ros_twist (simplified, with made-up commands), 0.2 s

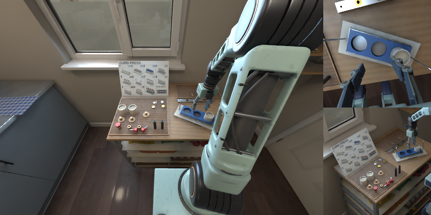R 460 -113 1024, 0 -1 -100, 8 -100 1, 72. Base. Camera -3 136 1561, 65 0 -76, 1 -100 0

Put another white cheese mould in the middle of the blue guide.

twist: {linear: {x: 0.029, y: 0.225, z: 0.065}, angular: {x: 0.03, y: -0.03, z: 0.21}}
gripper: {position: 0.078}
cmd_vel: {linear: {x: 0.000, y: 0.000}, angular: {z: 0.00}}
